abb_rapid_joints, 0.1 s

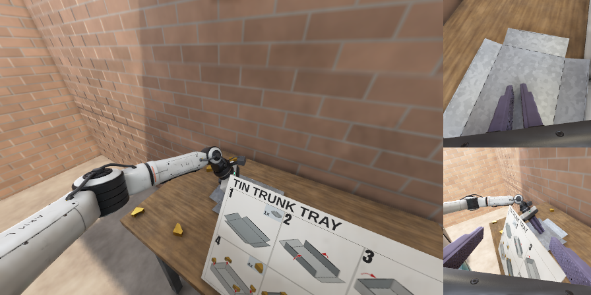R joints -22 46 87 139 -44 92 6, 243 -279 360, 57 74 -35, 66 -67 -35, 128. L joints 72 14 -85 56 -74 57 -57, 581 -38 18, 3 -60 -80, -100 -4 0, 14. Torso joints 380. Base. Camera 156 13 531, 83 13 -54, 16 -99 0
T_ROB_R: MoveAbsJ [-21.9,45.9,86.9,139.3,-43.7,91.5,6.5], vmax, fine, tool0;
T_ROB_R: g_MoveTo 128.0;
T_ROB_L: MoveAbsJ [72.5,14.5,-84.8,55.7,-73.7,57.5,-57.4], vmax, fine, tool0;
T_ROB_L: g_MoveTo 14.0;
Set_torso [380.2];
Set_base [0.0,0.0,0.0];

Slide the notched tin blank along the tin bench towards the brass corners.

T_ROB_R: MoveAbsJ [-22.0,46.4,86.5,139.2,-44.0,91.1,6.6], vmax, fine, tool0;
T_ROB_L: MoveAbsJ [71.9,15.5,-84.4,51.6,-73.2,59.9,-61.8], vmax, fine, tool0;
Set_base [0.0,-0.1,0.0];
